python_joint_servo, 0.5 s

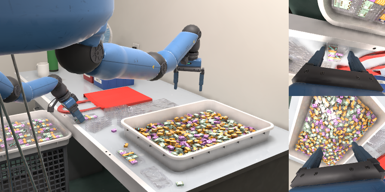R joints 20 67 43 0 -110 -20, 700 -441 997, 0 0 -100, 0 100 0, 94. L joints -5 47 39 21 -63 -46, 764 88 785, 36 -35 -87, 70 71 0, 73. Torso joints 592. Camera -667 -524 1410, 93 18 -32, 20 -98 2
right.servo_j([0.349, 1.168, 0.749, 0.000, -1.917, -0.350])
right.gripper.move(0.094)
left.servo_j([-0.081, 0.825, 0.674, 0.367, -1.108, -0.797])
left.gripper.move(0.073)
torso.move(0.592)

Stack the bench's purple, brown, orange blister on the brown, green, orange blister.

left.servo_j([-0.081, 0.829, 0.665, 0.368, -1.104, -0.799])
left.gripper.move(0.051)
